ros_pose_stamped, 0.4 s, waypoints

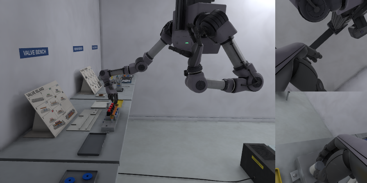R 423 -439 79, -1 1 -100, -33 94 1, 17, tips 15 31 124, 22 63 126, 5 62 126, -12 43 56, -28 40 51. L 244 278 573, 76 -17 62, 61 -13 -78, 96, tips 15 12 123, 26 -105 124, 5 -106 125, -16 -106 122, -40 -102 103. Base. Camera 659 1066 545, -27 -93 -24, -96 27 1
right_pose: {position: {x: 0.4228, y: -0.4387, z: 0.0788}, orientation: {x: 0.168, y: -0.986, z: -0.005, w: 0.003}}
right_gripper: {position: 0.0171}
right_thumb: {thumb_x: 0.0145, thumb_y: 0.0306, thumb_z: 0.1243}
right_index: {index_x: 0.0219, index_y: 0.0632, index_z: 0.1257}
right_middle: {middle_x: 0.0050, middle_y: 0.0624, middle_z: 0.1256}
right_ring: {ring_x: -0.0118, ring_y: 0.0426, ring_z: 0.0556}
right_little: {little_x: -0.0277, little_y: 0.0401, little_z: 0.0506}
left_pose: {position: {x: 0.2442, y: 0.2776, z: 0.5733}, orientation: {x: -0.270, y: 0.341, z: -0.703, w: 0.563}}
left_gripper: {position: 0.0960}
left_thumb: {thumb_x: 0.0150, thumb_y: 0.0120, thumb_z: 0.1231}
left_index: {index_x: 0.0259, index_y: -0.1055, index_z: 0.1244}
left_middle: {middle_x: 0.0050, middle_y: -0.1062, middle_z: 0.1253}
left_ring: {ring_x: -0.0161, ring_y: -0.1063, ring_z: 0.1217}
left_little: {little_x: -0.0397, little_y: -0.1021, little_z: 0.1032}
base: {forward: 0.0000, left: 0.0000, turn_left: 0.000}

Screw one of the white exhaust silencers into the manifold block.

right_pose: {position: {x: 0.4238, y: -0.4388, z: 0.0790}, orientation: {x: -0.099, y: -0.995, z: 0.003, w: 0.000}}
right_gripper: {position: 0.0021}
right_thumb: {thumb_x: 0.0173, thumb_y: 0.0490, thumb_z: 0.1182}
right_index: {index_x: 0.0209, index_y: 0.0516, index_z: 0.1219}
right_middle: {middle_x: 0.0050, middle_y: 0.0533, middle_z: 0.1220}
right_ring: {ring_x: -0.0116, ring_y: 0.0422, ring_z: 0.0559}
right_little: {little_x: -0.0275, little_y: 0.0400, little_z: 0.0509}
left_pose: {position: {x: 0.2442, y: 0.2773, z: 0.5732}, orientation: {x: -0.270, y: 0.340, z: -0.703, w: 0.563}}
left_thumb: {thumb_x: 0.0150, thumb_y: 0.0119, thumb_z: 0.1231}
left_index: {index_x: 0.0259, index_y: -0.1054, index_z: 0.1244}
base: {forward: 0.0001, left: 0.0000, turn_left: 0.000}
